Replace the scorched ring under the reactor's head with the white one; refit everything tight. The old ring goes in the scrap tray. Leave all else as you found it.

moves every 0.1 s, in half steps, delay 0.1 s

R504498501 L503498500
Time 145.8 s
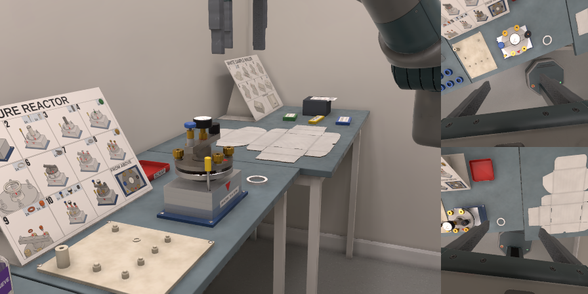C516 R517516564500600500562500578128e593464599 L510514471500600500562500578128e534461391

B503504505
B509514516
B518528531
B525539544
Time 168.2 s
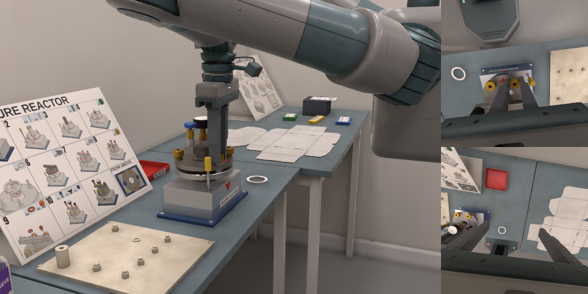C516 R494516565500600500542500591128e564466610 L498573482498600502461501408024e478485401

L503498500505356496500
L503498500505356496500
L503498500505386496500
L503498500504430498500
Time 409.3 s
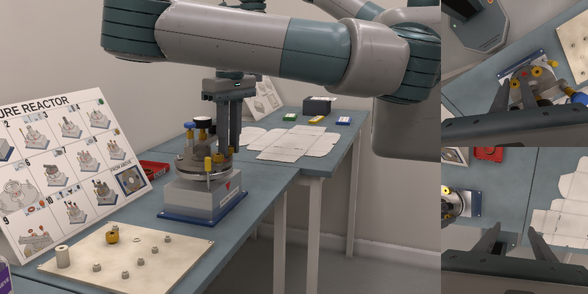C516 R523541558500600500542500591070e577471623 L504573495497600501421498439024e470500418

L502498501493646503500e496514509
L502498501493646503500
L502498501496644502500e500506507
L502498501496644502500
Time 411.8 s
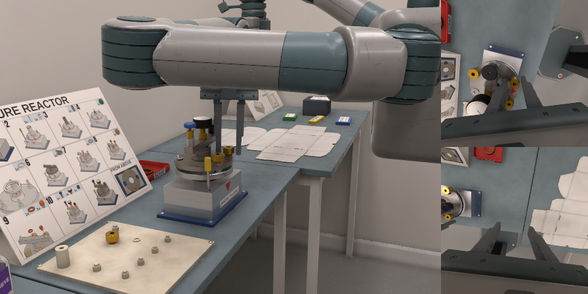C516 R523541558500600500542500591070e578471623 L504573495497600500600503495030e469510419

L503500500500490500500
L503500500502450501500
L503498500503406500500
L503498500504374501500e500492497
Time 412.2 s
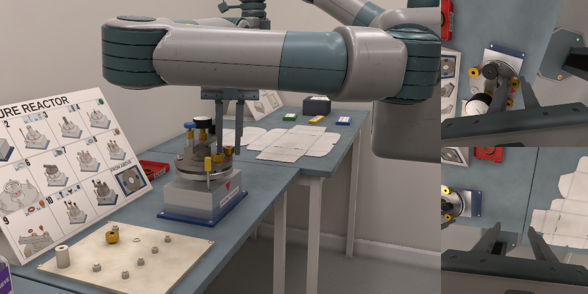C516 R523541558500600500542500591070e578471623 L504573495497600500600503504029e469510420

L501498498504364501500
L501498498504360501500e501486498
L503498500504360501500
L503498500507360500500
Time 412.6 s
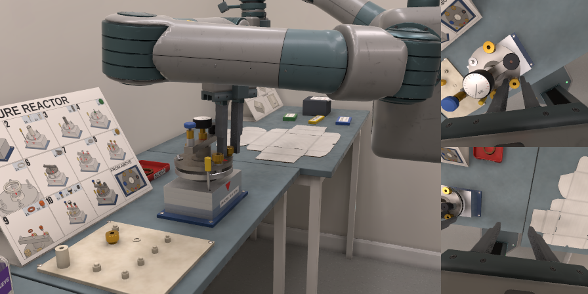C516 R523541558500600500542500591070e577471623 L504573495496600499570503572029e469508420

L503498500506360502500e501486496
L501498498504360501500
L501498498504360501500
L502500501506360499500e503488500
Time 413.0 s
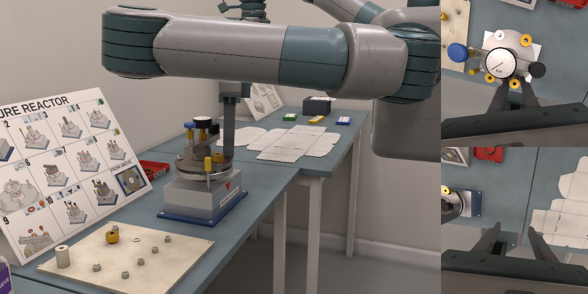C516 R523541558500600500542500591070e577471623 L504573495496600499494500600029e469506420

L502500501507360500500
L501498498506360502500
L501498498504360501500
L503498500504360501500e502486501
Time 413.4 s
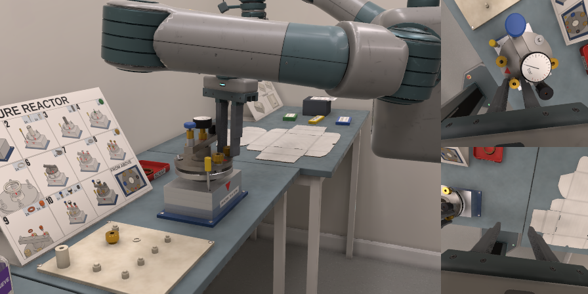C516 R523541558500600500542500591070e577471623 L504573495497600500422498563029e470503419

L503498500504360501500
L503498500506360502500
L501498498506360502500
L501498498506360502500e501490496
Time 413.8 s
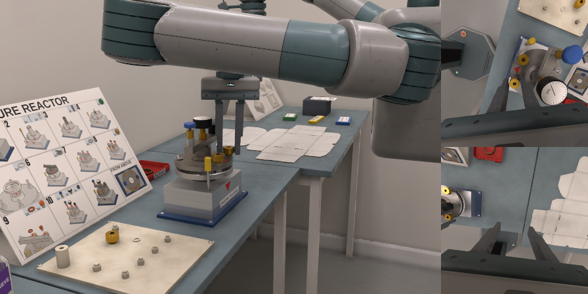C516 R523541558500600500542500591070e577471623 L504573495497600499401496485029e470501419

L501498498506360499500
L503498500506360499500e504482501
L503498500504360501500
L503498500504366501471
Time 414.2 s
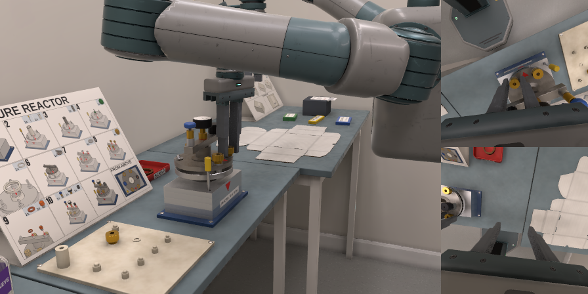C516 R523541558500600500542500591070e577471623 L504573495497600500444498417029e470499419

L503498500503406500500
L501498498502450501500
hold
L501498498500504500500
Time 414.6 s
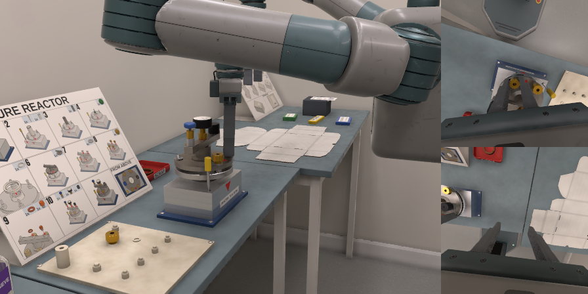C516 R523541558500600500542500591070e577471623 L504573495497600499502499400024e471497419

L501498498500546500500
L501498498497590500500e499508502
L501498498496622499500
L501498498494634501500
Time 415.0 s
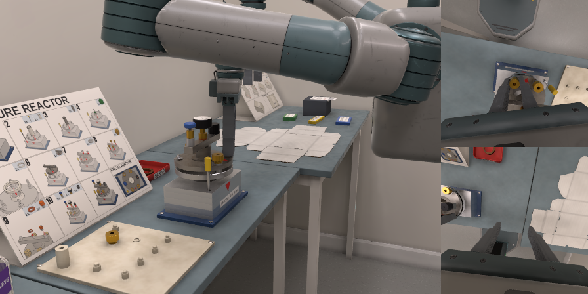C516 R523541558500600500542500591070e578471623 L504573495497600500481499402024e470498419

L501498498494638501500e498516506
L501498498493640503500
L503498500493642503500e497510508
L503498500493642503500
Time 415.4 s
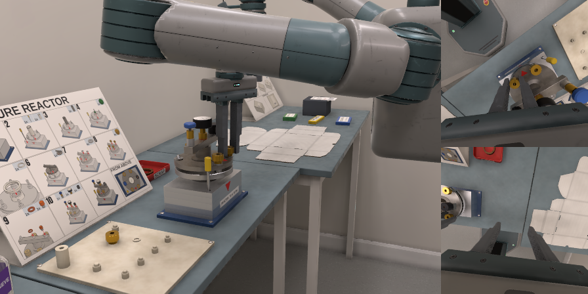C516 R523541558500600500542500591070e577471623 L504573495497600501416498445024e470501418

L503498500493640503500
L503498500494640501500e497514505
L503498500496640502500
L503498500497640500500e500510503
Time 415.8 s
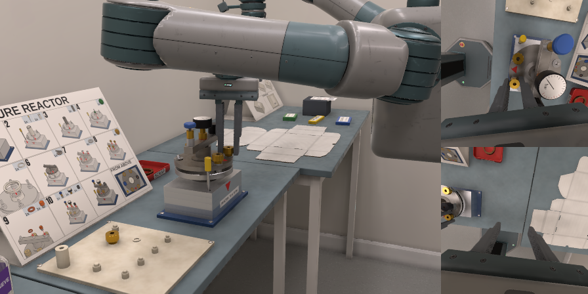C516 R523541558500600500542500591070e577471623 L504573495497600499403497525024e470503419

L503498500496640499500
L503498500496640499500
L503498500494640501500e498514503
L503500500494640501500
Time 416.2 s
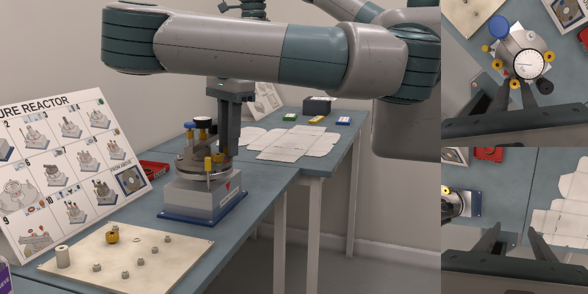C516 R523541558500600500542500591070e578471623 L504573495497600500453499588024e469505419

L503500500494642501500
L503500500493642500500e498510503
L503500500493640500500
L503500500493640500500
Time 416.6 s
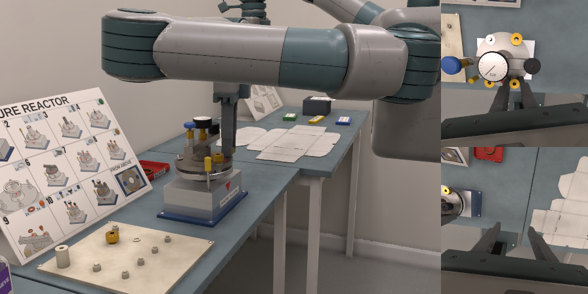C516 R523541558500600500542500591070e578471623 L504573495496600501534501594024e469507419

L503498500493640500500
L503498500493640503500e499510509
L503498500493636503500
L503498500496602502500
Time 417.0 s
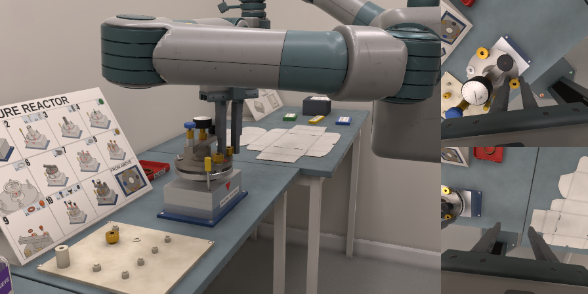C516 R523541558500600500542500591070e577471623 L504573495498600500592502540025e469510419

L503498500497558500500
hold
hold
hold
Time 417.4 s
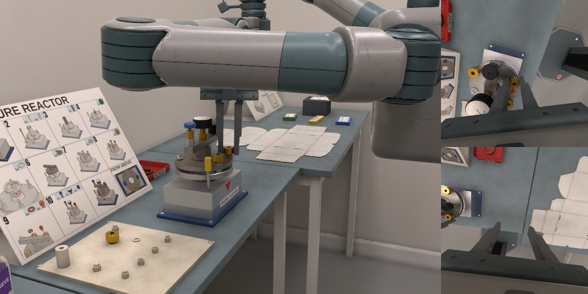C516 R523541558500600500542500591070e578471623 L504573495498600500600502497024e469510419

hold
L503498500500502503510
L503498500500502503505
hold
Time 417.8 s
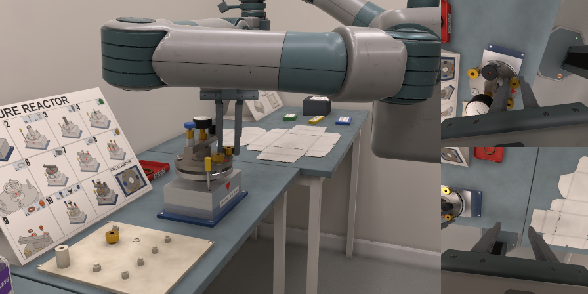C516 R523541558500600500542500591070e578471623 L504573495497600500600503496031e469510420

hold
L501486498500498500500
L500460497500494500500
L506438485500472500500
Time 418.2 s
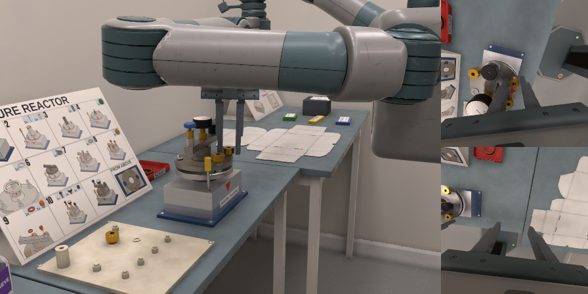C516 R523541558500600500542500591070e578471623 L504572495497600500600503496029e469510420

L521432454503432500500e514444460
L523444420503396500500e520444421
L492464391503372500500
L454484376504360498500
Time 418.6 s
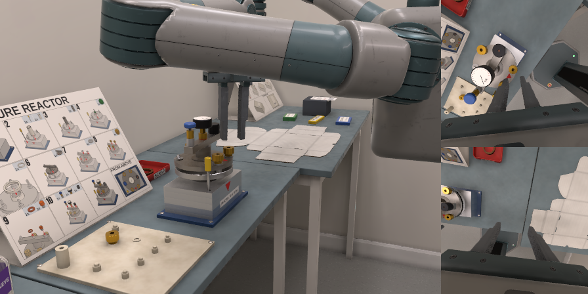C516 R523541558500600500542500591070e577471623 L506562487497600500593503537029e471502414

L425496368504356498500
L411502370504354498500e567522331
L402514383503356500500e568524354
L393526401503356500508e559530390
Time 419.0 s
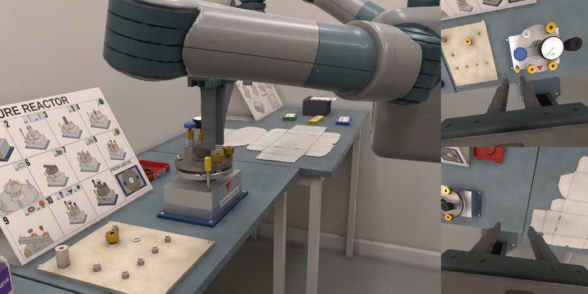C516 R523541558500600500542500591070e578471623 L493561465498600500534500594029e479502385

L380546427501356498500e541534426
L371560447500356500500
L364570459500356500500
L364572464499356502500
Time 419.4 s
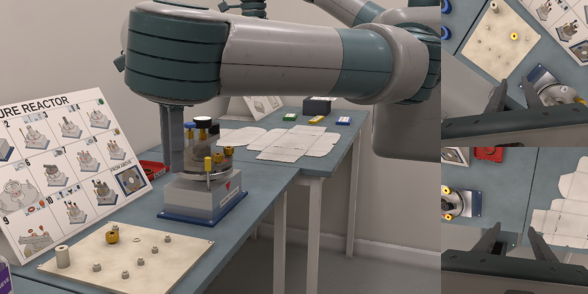C516 R523541558500600500542500591070e578471623 L473569452500600500451500587037e488508369

L366574463500356500500e495526504
L376578468500356503500
L407586475499356502500
L442588488499366502500
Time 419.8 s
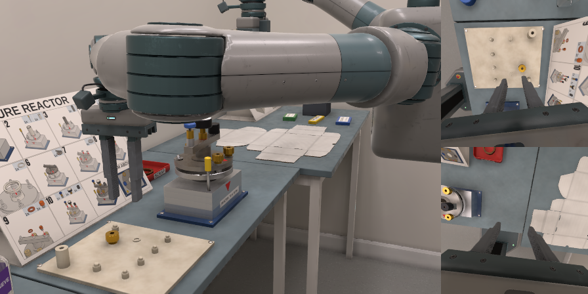C516 R523541558500600500542500591070e577471623 L451582446501600500402501520037e488513369

L474576496499398502500
L490554503500434503500
L499530502500466503500
hold
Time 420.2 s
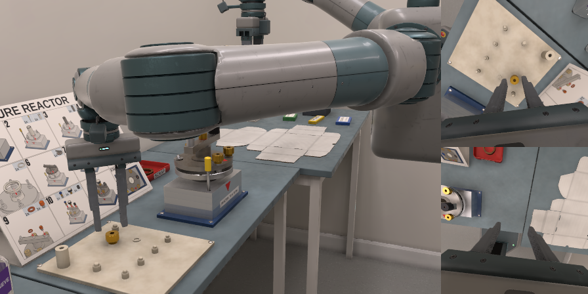C516 R523541558500600500542500591070e577471623 L445595444501600500407501463037e487518370

hold
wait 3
L503496502
L504496505
hold
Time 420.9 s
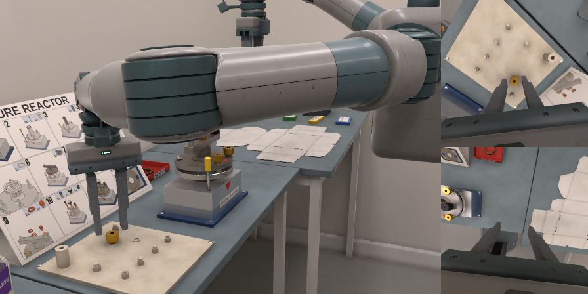C516 R523541558500600500542500591070e577471623 L445596444500600500409500460037e487519370

hold
hold
L502508501
L502520501
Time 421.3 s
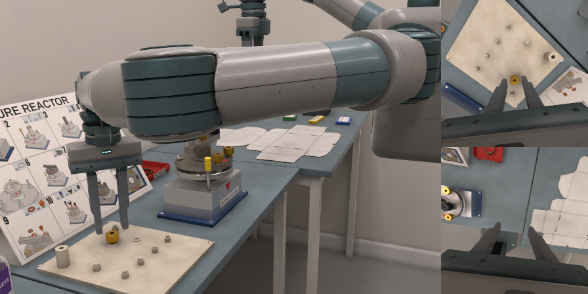C516 R523541558500600500542500591070e577471623 L446596445500600500408500460037e487519371

L502526501
L502524501
L502518501
L502514501
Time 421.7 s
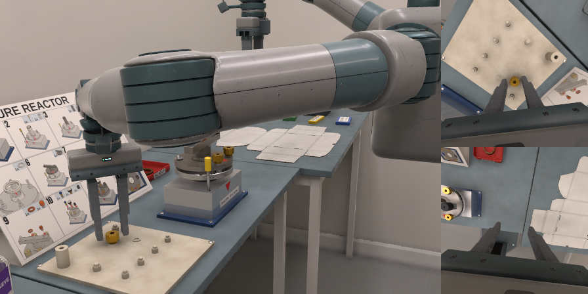C516 R523541558500600500542500591070e577471623 L445600445500600500408501460037e486520371

hold
hold
hold
L504498501500500500462
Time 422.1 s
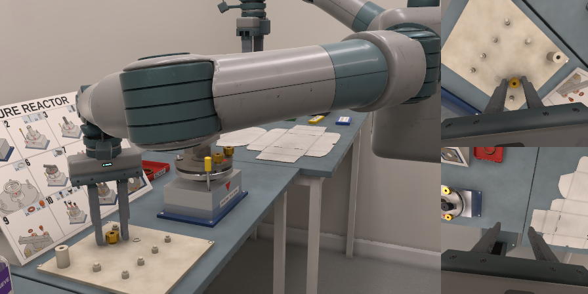C516 R523541558500600500542500591070e577471623 L445602445500600500408500460037e486521371

hold
hold
hold
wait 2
L502470501499492502500e496482502
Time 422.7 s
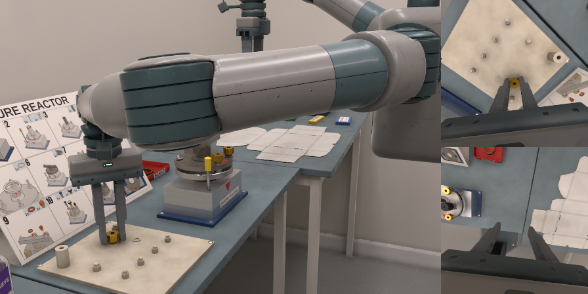C516 R523541558500600500542500591070e577471623 L445602445500600500408500460024e486521371

L505438503499478502500
L513402519500446500500
L526384536500414500500
L540382558500396500500
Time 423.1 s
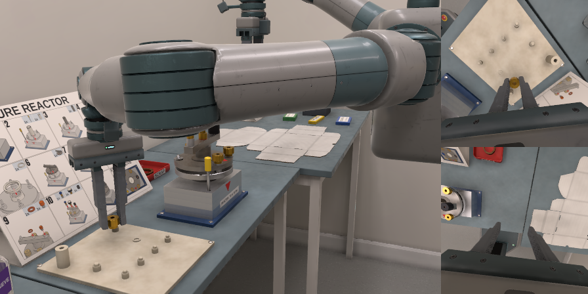C516 R523541558500600500542500591070e578471623 L446591447500600500418500443024e486517371

L550392571498390499500
L558398581498388499500e472450553
L560402585500388500500e471444561
L562410591500388500500e471442568
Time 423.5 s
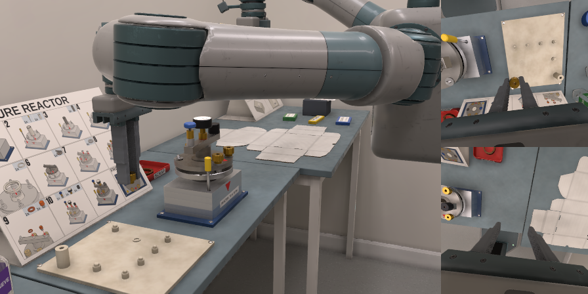C516 R523541558500600500542500591070e578471623 L454573459500600500469500405024e483510377

L565430598501388498500e473430579
L569452606501388498500e480400594
L572472616501386498500e491368609
L572490616500382500500e504354621
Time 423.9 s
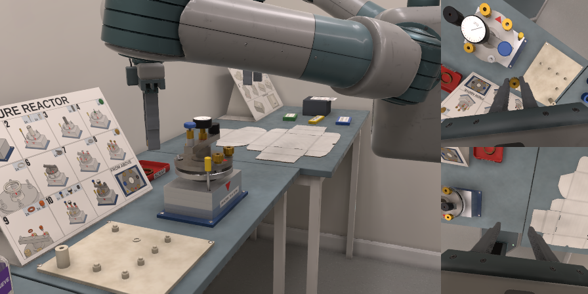C516 R523541558500600500542500591070e577471623 L465562476500600500533500406024e478498390

L560514595500378500500e506388608
L544534566500382500500e502438583
L524542535503414500500
L511538513503454500500
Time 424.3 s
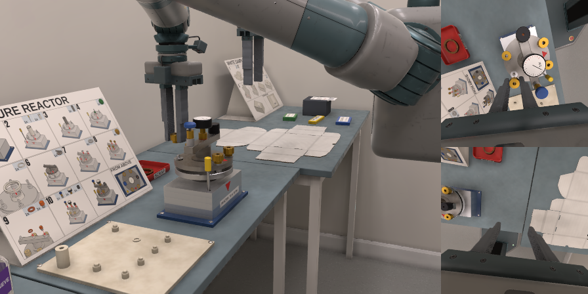C516 R523541559500600500542500591070e577471623 L475565491500600499586500449024e479477408

L503524502
L503510500500496500500
hold
hold
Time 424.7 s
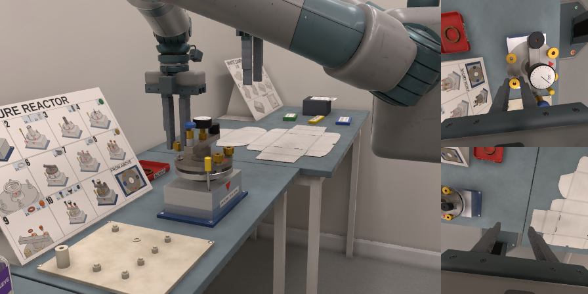C516 R523541558500600500542500591070e577471623 L475569492500600500592500460024e478478410

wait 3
L501498498
hold
L500498497
hold
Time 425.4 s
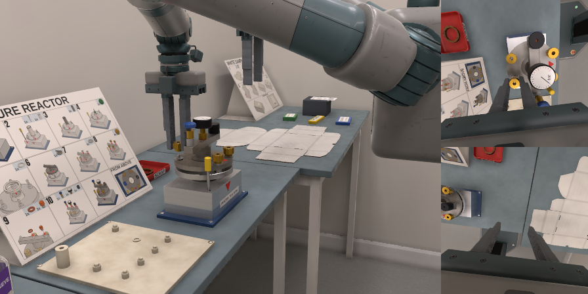C516 R523541558500600500542500591070e578471623 L475569492500600500592500460024e478478411

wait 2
L503498500
hold
L503502500
L502508497
L502512497
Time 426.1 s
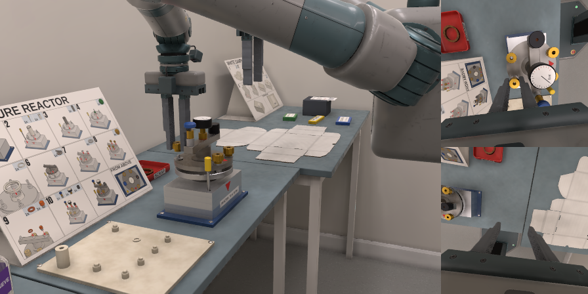C516 R523541558500600500542500591070e578471623 L475569492500600500592500460024e478478410

L502512497
L503510500
L503510500
L503506500500526500500
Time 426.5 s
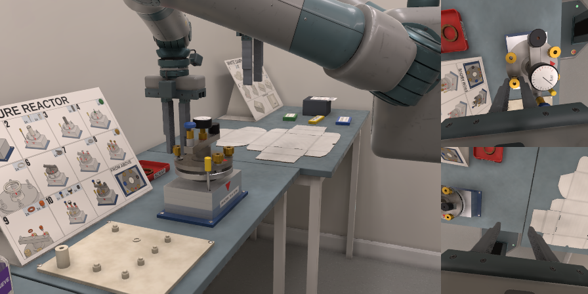C516 R523541558500600500542500591070e578471623 L475572492500600500592500460024e477479410

L500504500500570500500
L503502500500612500500e491524499
L503502500500636500500
L503502500500644500500
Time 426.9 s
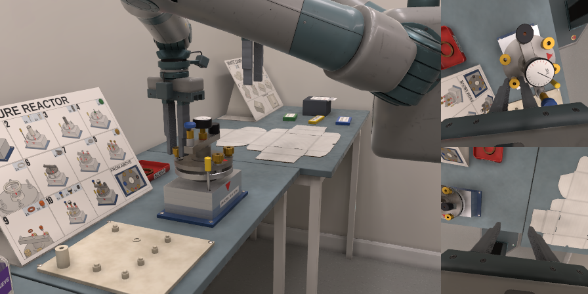C516 R523541558500600500542500591070e578471623 L475572492500600500575500433024e477482410

L503502500500646500500e491526499
L503502500500646500500
L503502500500646500500
L503502500500646500500
